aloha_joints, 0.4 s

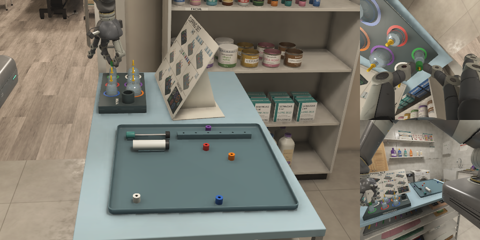R joints -57 46 0 85 -13 50 -88, 415 553 101, 6 9 -99, -68 74 3, 12, tips 0 -21 175, 30 107 171, 0 15 177, -30 98 175. Torso joints 834. Base. Camera 546 -1118 703, 8 88 -46, 100 -7 3
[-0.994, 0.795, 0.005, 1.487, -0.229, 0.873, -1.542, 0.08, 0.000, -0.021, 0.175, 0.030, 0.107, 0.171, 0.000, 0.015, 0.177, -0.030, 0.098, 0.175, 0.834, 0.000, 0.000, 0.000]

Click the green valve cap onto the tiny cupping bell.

[-0.995, 0.781, 0.006, 1.488, -0.236, 0.893, -1.546, 0.00, 0.000, -0.006, 0.169, 0.030, 0.108, 0.171, 0.000, -0.007, 0.168, -0.030, 0.098, 0.175, 0.834, 0.000, 0.000, 0.000]
